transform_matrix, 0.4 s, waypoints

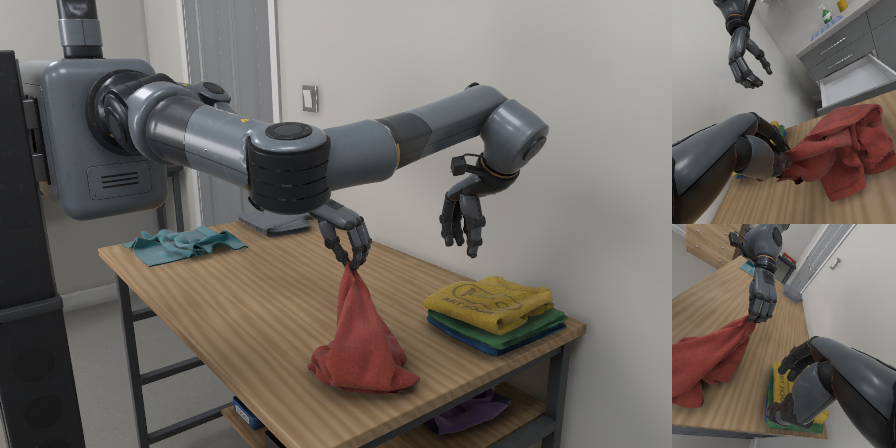R 507 -448 1027, -1 0 -100, 34 94 -1, 44, tips 17 17 124, 26 77 125, 6 77 124, -15 77 121. L 436 -215 939, 8 -17 -98, -44 88 -19, 0, tips 18 -51 121, 25 -67 123, 6 -61 126, -14 -59 121. Base. Camera -201 -1061 1335, 56 78 -29, 81 -59 -2
right matrix: -0.941 0.338 -0.012 0.507 0.338 0.941 -0.003 -0.448 0.011 -0.007 -1.000 1.027; gripper: 0.044; thumb: 0.017 0.017 0.124; index: 0.026 0.077 0.125; middle: 0.006 0.077 0.124; ring: -0.015 0.077 0.121
left matrix: -0.893 -0.444 0.077 0.436 -0.451 0.876 -0.171 -0.215 0.009 -0.188 -0.982 0.939; gripper: 0.000; thumb: 0.018 -0.051 0.121; index: 0.025 -0.067 0.123; middle: 0.006 -0.061 0.126; ring: -0.014 -0.059 0.121
base: 0.000 0.000 0.000

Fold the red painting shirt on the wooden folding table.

right matrix: -0.941 0.338 -0.012 0.506 0.338 0.941 -0.003 -0.447 0.010 -0.007 -1.000 1.026; gripper: 0.043; middle: 0.006 0.078 0.124; ring: -0.015 0.078 0.121
left matrix: -0.892 -0.440 0.101 0.439 -0.451 0.868 -0.207 -0.182 0.003 -0.230 -0.973 0.976; thumb: 0.023 -0.082 0.100; index: 0.024 -0.051 0.118; middle: 0.006 -0.044 0.118; ring: -0.014 -0.060 0.121
